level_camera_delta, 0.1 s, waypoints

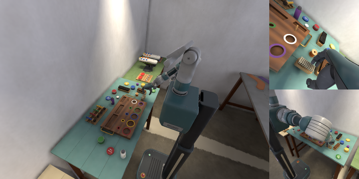R 157 881 991, 0 100 0, -92 0 39, 44, tips 15 18 124, 24 76 126, 6 77 125, -10 40 66, -21 39 59. Base. Camera 1754, 2 64 76, 100 -3 0

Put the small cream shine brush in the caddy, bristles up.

R470503494500502500501t500499500i500500500m500500501r500500501l500500500 B499500500
